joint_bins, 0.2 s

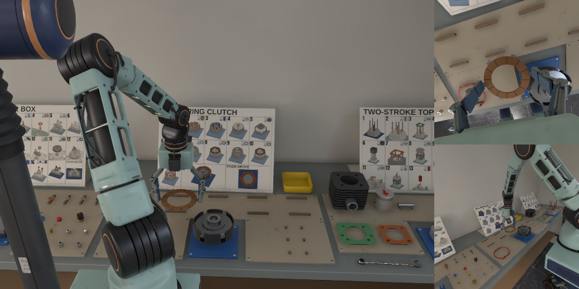R joints -37 33 -47 114 35 46 -30, 470 2 99, 1 1 -100, 1 -100 -1, 120. Torso joints 364. Base. Camera -544 -196 824, 88 7 -47, 7 -100 -2

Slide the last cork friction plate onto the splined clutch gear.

142 116 123 147 125 119 104 217 128 128 128 128
